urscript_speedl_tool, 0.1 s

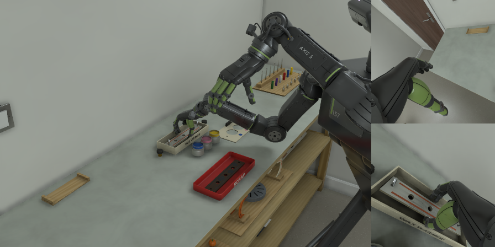R -6 851 1549, -8 99 8, -81 -11 57, 47, tips 15 16 124, 24 79 126, 6 78 126, -10 42 58, -22 40 53. L 125 434 958, 0 100 0, 94 0 33, 96, tips 15 12 123, 21 -106 124, 4 -106 125, -13 -107 122, -28 -104 102. Base. Camera 885, 0 46 89, 100 0 0

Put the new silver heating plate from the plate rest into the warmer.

speedl(in_tool([0.004, 0.003, -0.023, 0.00, 0.00, 0.00]), a=5) # right
rq_move(119) # right
set_thumb([0.001, -0.033, -0.002]) # right
set_index([0.000, 0.031, -0.001]) # right
set_middle([0.000, 0.025, 0.000]) # right
set_ring([0.000, 0.000, 0.000]) # right
set_little([0.000, 0.000, 0.000]) # right
speedl(in_tool([0.003, -0.002, 0.001, 0.00, 0.00, 0.00]), a=5) # left
rq_move(0) # left
set_thumb([0.000, 0.000, 0.000]) # left
set_index([0.000, 0.000, 0.000]) # left
set_middle([0.000, 0.000, 0.000]) # left
set_ring([0.000, 0.000, 0.000]) # left
set_little([0.000, 0.000, 0.000]) # left
set_base([0.000, 0.000, 0.00])
